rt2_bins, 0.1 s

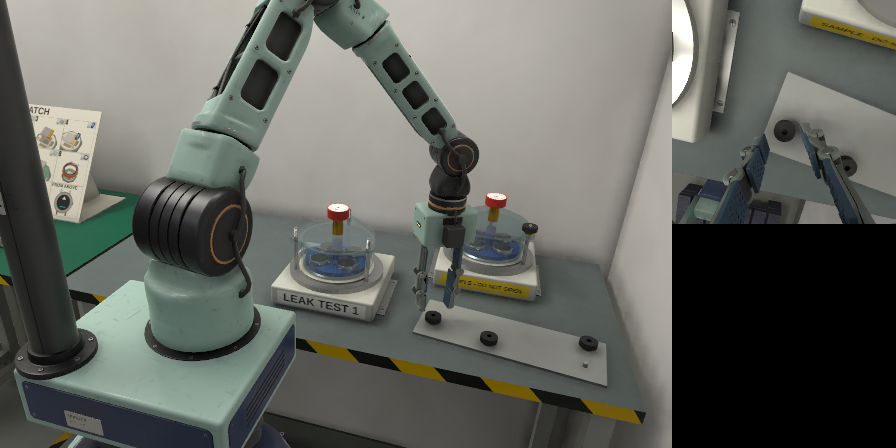R 379 -275 913, 0 0 -100, 48 -88 0, 43. Base. Camera -475 -323 1437, 87 25 -41, 29 -96 3

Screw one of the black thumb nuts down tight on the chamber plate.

0 128 128 122 128 128 128 175 128 128 128
